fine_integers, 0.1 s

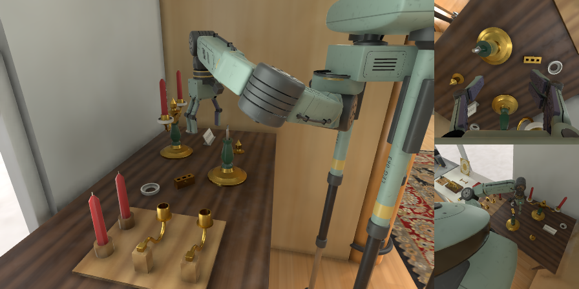R 598 -72 185, -1 0 -100, 80 60 -1, 87. Base. Camera 567 716 440, -1 -92 -38, -100 1 0
59806,-7181,18497,-14025,-28051,122,8749,0,0,0

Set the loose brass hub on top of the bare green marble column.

63032,-5549,14479,-14173,-28049,23,8751,-10,10,0
